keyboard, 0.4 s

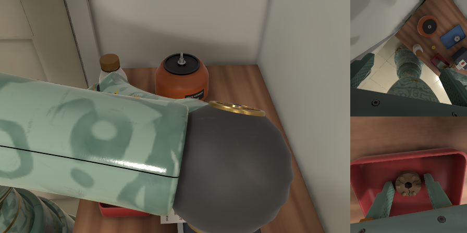R -99 514 351, 0 100 0, 14 0 -99, 51. L -129 -82 717, 6 100 4, 54 0 -84, 110. Camera 1339, -1 69 72, 100 1 0

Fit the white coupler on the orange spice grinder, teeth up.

R> d10 r57 w3 e15
